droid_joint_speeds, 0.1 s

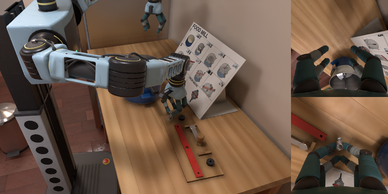R joints 96 34 -112 91 -86 71 106, 500 -143 52, 0 0 -100, -65 76 0, 12, tips 19 -14 131, 19 14 131, -19 8 129, -19 -7 129. L joints 109 62 -96 103 -79 99 13, 461 287 235, 0 0 -100, 88 -48 0, 52, tips 19 34 131, 19 -34 131, -19 -34 131, -19 34 131. Torso joints 730. Base. Camera 319 -849 680, 7 79 -61, 100 -9 0

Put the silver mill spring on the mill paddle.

[0.40, 0.03, 0.26, 0.17, 0.30, 0.46, 0.09, 1.00, 0.000, 0.000, 0.000, 0.000, 0.000, 0.000, 0.000, 0.000, 0.000, 0.000, 0.000, 0.000, 0.00, 0.01, 0.00, 0.01, 0.00, 0.00, 0.00, 0.53, 0.000, 0.000, 0.000, 0.000, 0.000, 0.000, 0.000, 0.000, 0.000, 0.000, 0.000, 0.000, 0.000, 0.000, 0.000, 0.00]
